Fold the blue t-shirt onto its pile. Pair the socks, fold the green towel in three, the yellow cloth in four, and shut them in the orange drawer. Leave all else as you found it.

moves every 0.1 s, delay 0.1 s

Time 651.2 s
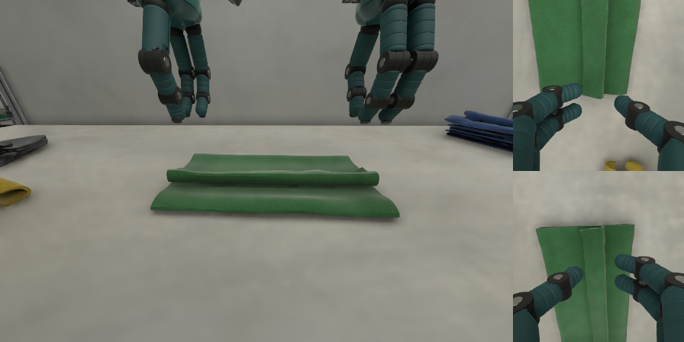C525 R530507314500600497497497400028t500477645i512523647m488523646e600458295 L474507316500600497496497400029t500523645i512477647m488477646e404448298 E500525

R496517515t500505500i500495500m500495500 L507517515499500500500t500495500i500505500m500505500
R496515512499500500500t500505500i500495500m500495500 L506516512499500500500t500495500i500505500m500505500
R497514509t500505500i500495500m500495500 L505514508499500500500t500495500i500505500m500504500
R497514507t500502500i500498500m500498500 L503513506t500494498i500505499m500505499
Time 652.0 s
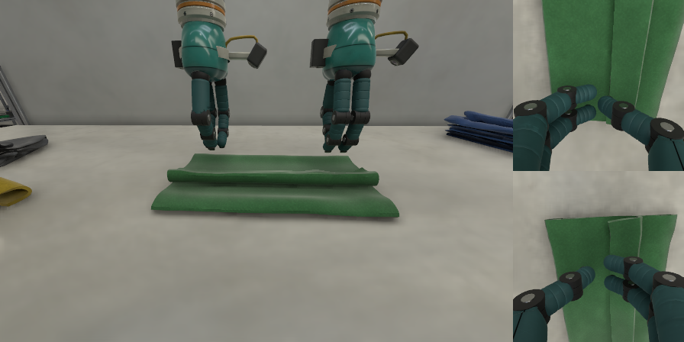C525 R527519322500600494496494400007t500488644i512513646m488513646e595464298 L478519324499600494497494400000t500508642i512490645m488491644e410455302 E500525

R499510504t500501500i500499500m500499500 L502510503t500501501i500501500m500500501
R499509503t500499501i500500501m500500501 L502509503t500503502i500498501m500498501
R499508502t500502499i500498499m500498499 L501508503t500499500i500501500m500501500
R499507502t500499500i500500501m500500501 L501507501t500501501i500500501m500500501
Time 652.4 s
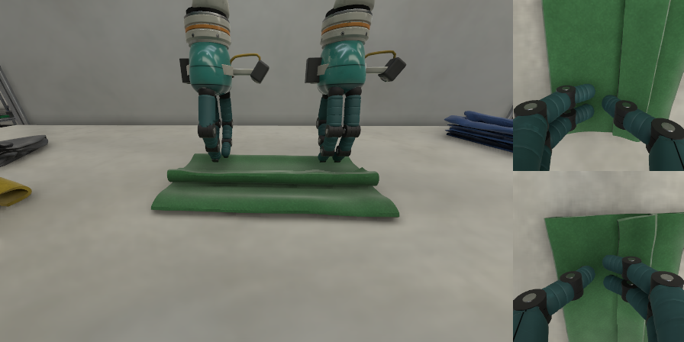C525 R526523324500600493496493400007t500488645i512512646m488512646e594467299 L479523326499600493497493400007t500512645i512488646m488488646e411458303 E500525

R499505501 L500505500
Rt500499501
L500500500
hold
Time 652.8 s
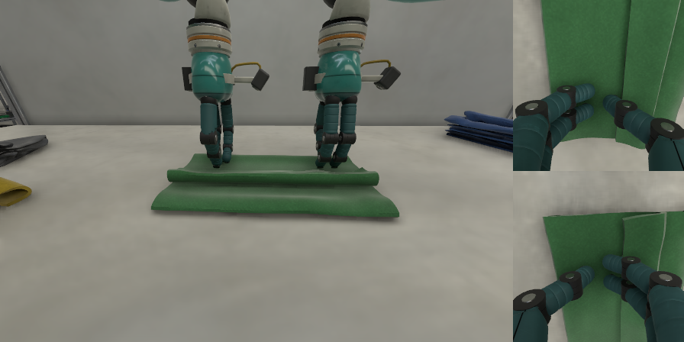C525 R526526325500600493496493400008t500487645i512512647m488512647e594468299 L479526326499600493497493400008t500513646i512488647m488488647e412459303 E500525

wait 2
R500501500 L500501500
R500502500
R500503499 L500501500
hold
R500502500 L500501500
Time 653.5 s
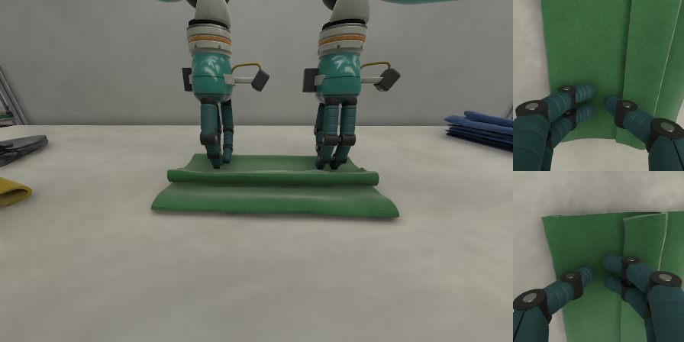C525 R526526324500600493496493400008t500487646i512512647m488512647e594469299 L479526327499600494497494400008t500513646i512488647m488488647e412459303 E500525

R500502500
R500503500 L500501500
hold
R500502500 L500501500
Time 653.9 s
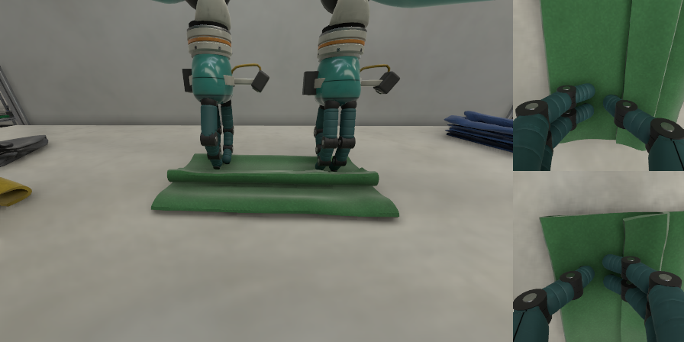C525 R526527325500600493496493400008t500487646i512512647m488512647e594469299 L479526327499600494497494400008t500513646i512488647m488488647e412459303 E500525

R500502500
R500503500 L500501500
Ri500500499m500500499
R501502500 L500501500
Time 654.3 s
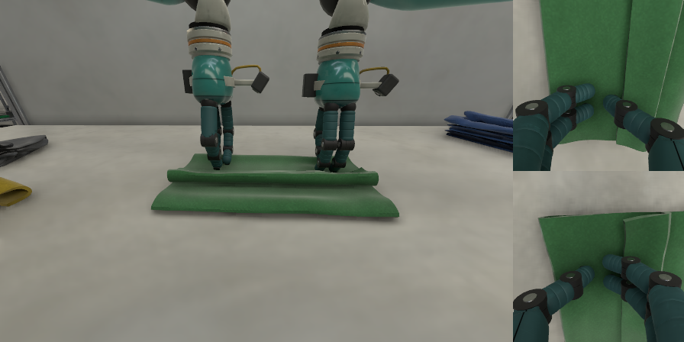C525 R526528325500600493496493400008t500487646i512512647m488512647e594469299 L479526327499600494497494400008t500513646i512488647m488488647e412459303 E500525

hold
R500502500 L500501500
Rt500499500
L500501500
hold
L500501500
Rm500500501 Lm500500499
